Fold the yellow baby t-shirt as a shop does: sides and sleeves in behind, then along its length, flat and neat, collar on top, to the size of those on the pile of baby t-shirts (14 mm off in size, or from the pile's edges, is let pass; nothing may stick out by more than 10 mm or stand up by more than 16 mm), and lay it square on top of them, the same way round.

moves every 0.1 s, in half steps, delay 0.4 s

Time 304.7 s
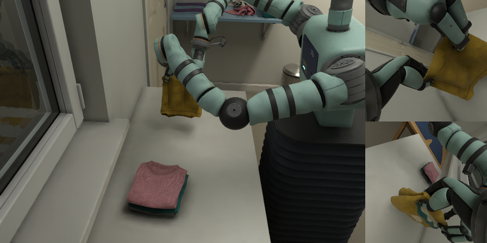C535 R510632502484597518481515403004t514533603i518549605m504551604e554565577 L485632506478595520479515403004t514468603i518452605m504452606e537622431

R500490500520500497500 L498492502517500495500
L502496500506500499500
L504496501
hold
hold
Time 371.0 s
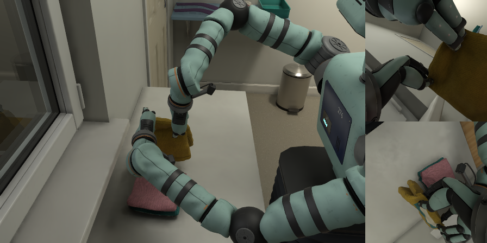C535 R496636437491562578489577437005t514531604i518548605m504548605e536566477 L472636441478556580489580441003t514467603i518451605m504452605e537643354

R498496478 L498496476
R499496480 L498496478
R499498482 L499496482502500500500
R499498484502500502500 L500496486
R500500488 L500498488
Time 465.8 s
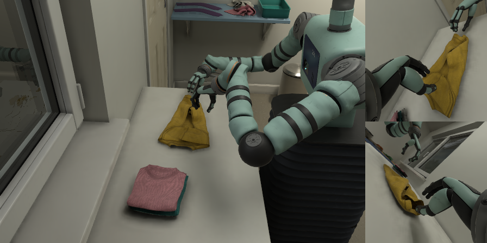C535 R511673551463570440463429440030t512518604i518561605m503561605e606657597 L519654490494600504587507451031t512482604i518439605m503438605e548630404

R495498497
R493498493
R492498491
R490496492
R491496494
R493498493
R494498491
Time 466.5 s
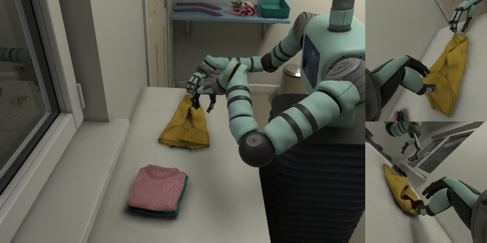C535 R510673550463570440463429440030t512518604i518561605m503561605e605657596 L519654490494600504587507451031t512482604i518439605m503438605e548630404

R494498491
R494498489
R494496489
R494496489
R494498489
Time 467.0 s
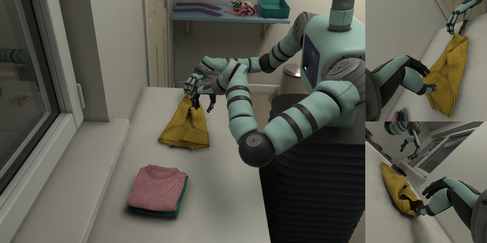C535 R507673548463571440463429440030t512518604i518561605m503561605e602658595 L519654490494600504587507451031t512482604i518439605m503438605e548630404

R496498489
R498498488
R500496488
R500494488
R500494488
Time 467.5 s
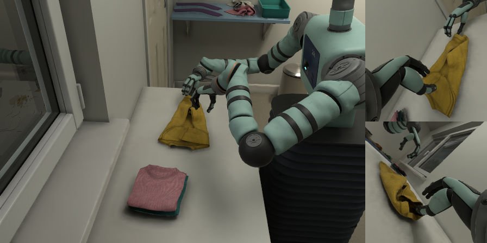C535 R505673546463570440463429440030t512518604i518561605m503561605e600658593 L519654490494600504587507451031t512482604i518439605m503438605e548630404

R502494487
R504492487
R504490489
R506490491
R509492492
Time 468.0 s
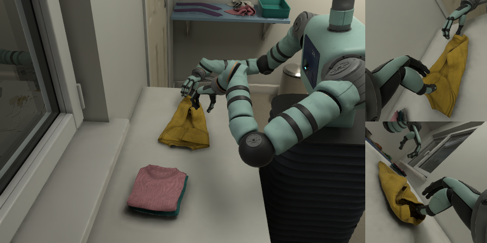C535 R504673543463571440463429440030t512518604i518561605m503561605e599658592 L519654490494600504587507451031t512482604i518439605m503438605e548630404

R511492494
R513492494
R513492494
R513492494
R511494494
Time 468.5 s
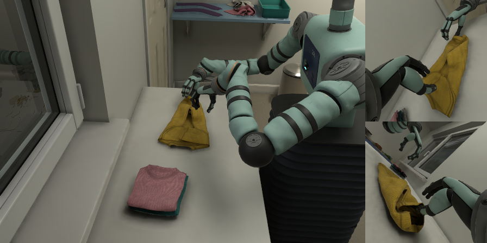C535 R506672540463571440463429440030t512518604i518561605m503561605e600658593 L519654490494600504587507451031t512482604i518439605m503438605e548630404

R511494492
R507496495
hold
hold
R508498497t500502500i500498500
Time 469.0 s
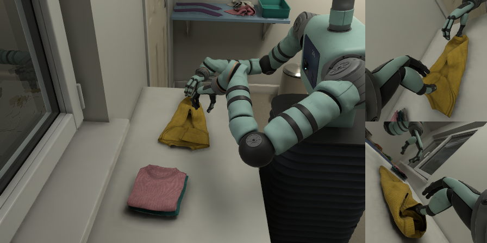C535 R509670539463571440463429440030t512518604i518561605m503561605e603659594 L519654490494600504587507451031t512482604i518439605m503438605e548630404

R513500496t501507499i500495499m500498500
R514502498t500504500i500496500m500496500
R512504498t500504500i500497500m500498500
R512504498t500500501m500499500
R510504498t500503500i500495500m500495500
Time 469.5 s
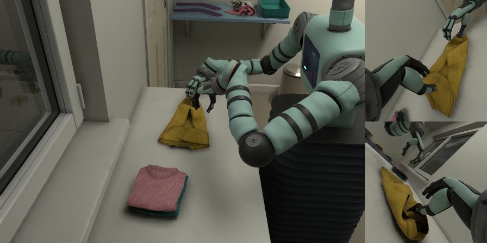C535 R510671538463571440463429440027t513520604i518559605m503561605e604659594 L519654490494600504587507451031t512482604i518439605m503438605e548630404

R508502501t500504500
R507500503t500505500i500495500m500495500
R505500503t500504500i500495500m500495500
R503502504t500504500i500495500m500495500
Rt500505500i500495500m500495500
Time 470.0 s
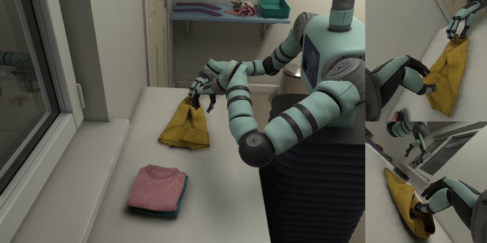C535 R513673538463571440463429440017t513525605i518553605m503555605e607660593 L519654490494600504587507451031t512482604i518439605m503438605e548630404

Rt500505500i500495500m500495500
Rt500505500i500494500m500495500
Rt500505500i500494499m500495500
Rt500505500i500494499m500495500
Rt500506499i500494498m500495500
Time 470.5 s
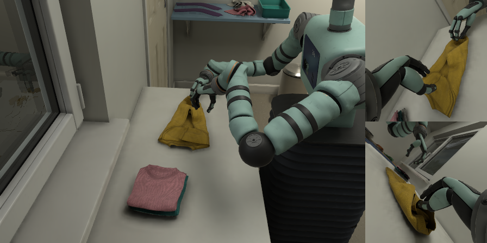C535 R513673539463571440463429440003t513531605i518546606m503548605e607660593 L519654490494600504587507451031t512482604i518439605m503438605e548630404

Rt500508499m500494500
Rt500509497i499494498m501498498
Rt501516494i498490496m501496497
Rt502523492i497485494m501493496
hold
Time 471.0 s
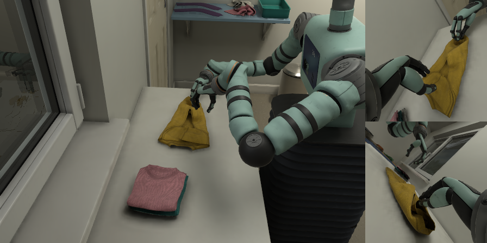C535 R513673539463571440463429440000t513533606i519543606m503541606e607660593 L519654490494600504587507451031t512482604i518439605m503438605e548630404

hold
Rt503520492m501492496
hold
hold
hold
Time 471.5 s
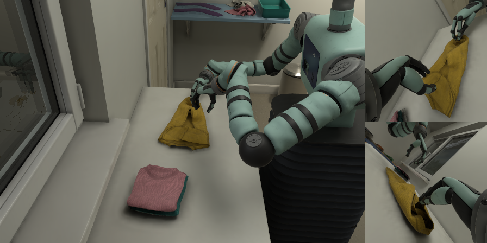C535 R513673539463571440463429440000t511537605i519540605m503540606e607660593 L519654490494600504587507451031t512482604i518439605m503438605e548630404

Rt503520492
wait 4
R500494500500498498500
R496490503502496498500
R492486503501494496500
R492486503501494496500
R490486504501492496500
R489486504503492493500
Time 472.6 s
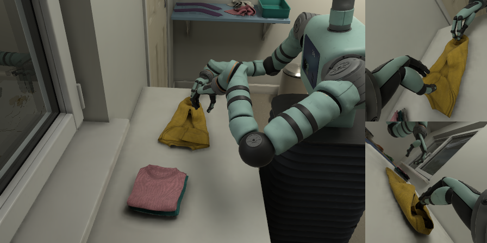C535 R513673539464571439463430439000t512538605i519540605m504540606e606659594 L519654490494600504587507451031t512482604i518439605m503438605e548630404

R487486504503490493500
R487486506503490493500
R485488507503488491500
R483488507502486489500
R481488507504486489500
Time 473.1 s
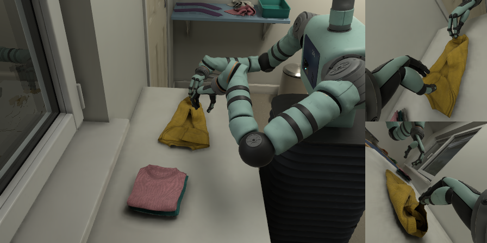C535 R510670540472574438464432436000t512538605i519540605m504540606e599655596 L519654490494600504587507451031t512482604i518439605m503438605e548630404

R479490508506486489500
R479492508504486489500
R481492505504486489500m500492496
R480494503504486489500
R480498503504486489500
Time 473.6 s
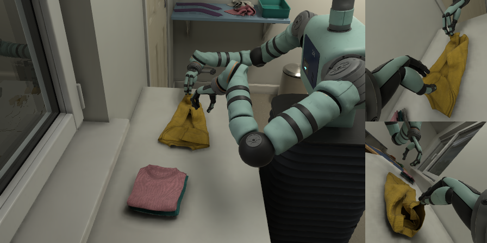C535 R505668542486577438467437430000t512538605i519540605m504540606e587648597 L519654490494600504587507451031t512482604i518439605m503438605e548630404

R481498505503486491500
R483498505503488491500
R482500503503490491500
R484500501503490493500
R486500502503490495500e456478459
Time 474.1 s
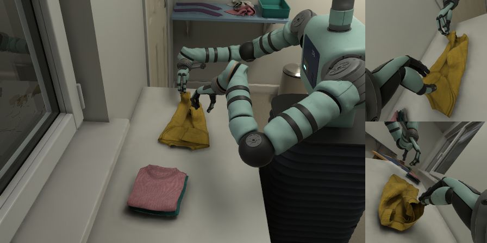C535 R500667544503579439471443423000t511538605i519540605m502540606e573640592 L519654490494600504587507451031t512482604i518439605m503438605e548630404

R488498502503492495500i497488494e458478457
R492500499501494494500e460472458
R496498499501494496500e465470462
hold
hold
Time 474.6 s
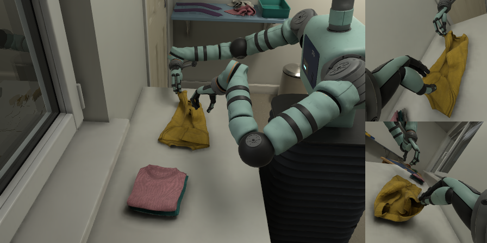C535 R495668546514580441475446420000t511538605i519540605m502540606e562634583 L519654490494600504587507451031t512482604i518439605m503438605e548630404

R504496499
hold
hold
hold
hold
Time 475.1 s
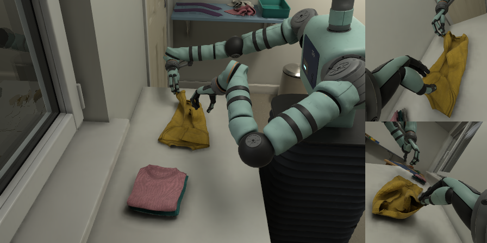C535 R494669546518580442476447419000t511538605i519539605m502540606e558631579 L519654490494600504587507451031t512482604i518439605m503438605e548630404

hold
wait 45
L493498497497498496500
L485500497495496493500
L479504496494496489500m500501500
L477506494494494487500m500499500
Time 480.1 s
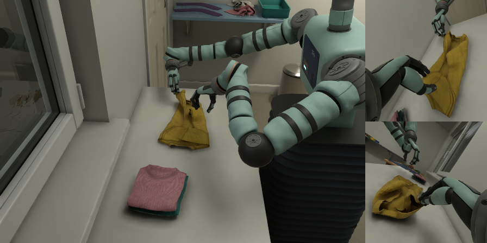C535 R493669546518580442476447419000t511538605i519539604m502540606e558631579 L519654490494600504587507451031t512482604i518439605m503438605e548630404

L475506494494492487500t501496500i500503500m500501500
L473506495491492485500t500499500i500501500
L471508495491492483500t501496500i500503500
R504496499 L471512495493492481500t500501500i501500500m500501500
L471514495493492481500i501500500
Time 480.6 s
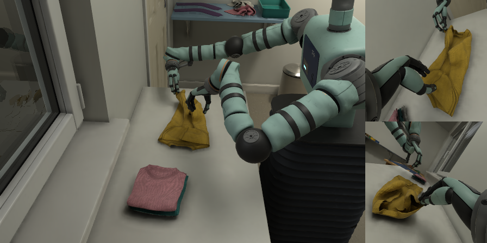C535 R493669546518580442476447419000t511538605i519539604m502540606e558631579 L514655488503600499589497455031t512482604i518439605m503438605e545627407

L471514497490492479500i500499500m500501500
L471516499490492479500
L474518501492490479500t500500501i499501500m500501500
L476520500492490477500t500496500i500503500
L476522502492492477500t500499500i500501500
